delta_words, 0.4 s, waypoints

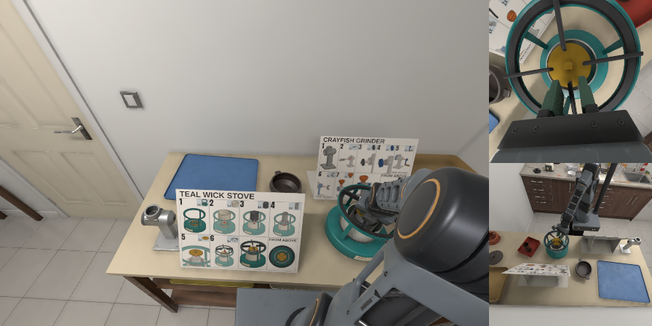R 417 549 349, 33 88 35, 73 0 -69, 28. Base. Head 2 43. Camera 751, 0 68 73, 100 0 0

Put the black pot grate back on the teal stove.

R up 53 near 12 tipnear 2 ccw 6 tipleft 1 open 40 B500500500
